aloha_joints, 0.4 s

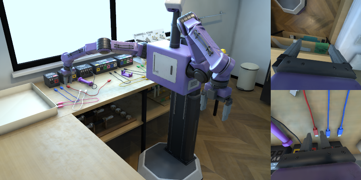R joints 106 12 -58 69 74 -63 32, 477 -654 47, 2 -20 -98, 99 12 0, 30. L joints 159 -15 -59 114 52 -83 -43, 329 486 277, 0 0 -100, 0 100 0, 94. Torso joints 681. Base. Camera 1117 931 801, -57 -69 -45, -77 63 0
[2.769, -0.265, -1.027, 1.990, 0.899, -1.440, -0.750, 1.00, 1.853, 0.210, -1.015, 1.207, 1.285, -1.096, 0.554, 0.32, 0.681, 0.000, 0.000, 0.000]

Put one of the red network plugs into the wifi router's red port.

[2.769, -0.265, -1.027, 1.991, 0.899, -1.438, -0.751, 1.00, 1.783, 0.222, -0.994, 1.180, 1.320, -1.059, 0.540, 0.32, 0.682, 0.000, 0.000, 0.000]
